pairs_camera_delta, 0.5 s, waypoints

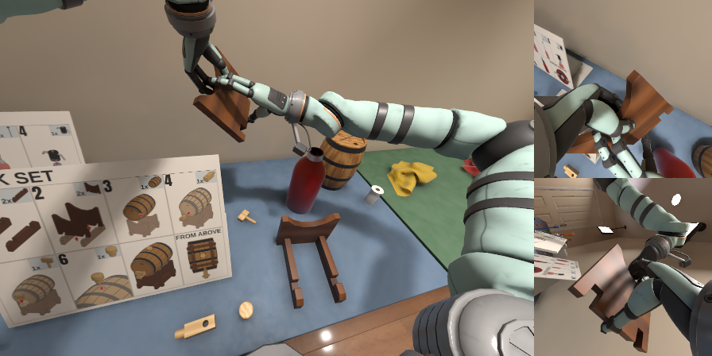R -71 -153 387, -84 3 54, -51 -41 -76, 81, tips 9 -6 103, 20 112 88, 2 95 104. L -88 -187 370, 52 38 77, 85 -15 -50, 11, tips 13 -28 104, 18 -51 105, 4 -52 105. Base. Head -24 32. Camera 488, 9 -72 -69

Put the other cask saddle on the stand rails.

R: position x=+36 y=+0 z=-23 grip=-1 thumb thumb_x=+1 thumb_y=-3 thumb_z=-1 index index_x=-1 index_y=-7 index_z=+6 middle middle_x=+1 middle_y=+2 middle_z=-1 | L: position x=+0 y=+0 z=-1 rotation rx=+0.1 ry=+0.1 rz=+0.0 grip=-11 thumb thumb_x=+1 thumb_y=-15 thumb_z=-5 index index_x=-1 index_y=+10 index_z=-3 middle middle_x=+0 middle_y=+6 middle_z=-2 | base forward=+0 left=+0 turn_left=+0.0
